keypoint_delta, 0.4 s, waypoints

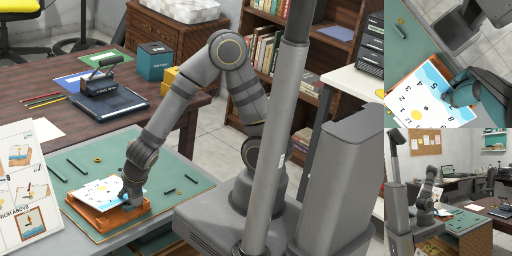R -97 899 1187, -58 57 58, 45 82 -36, 0, tips 12 39 103, 17 52 105, 3 51 105. Base. Camera 974, 5 49 87, 99 -10 0

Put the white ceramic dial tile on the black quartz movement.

R501511500499500499499500499t500512495i500491497m500494497 B500500500
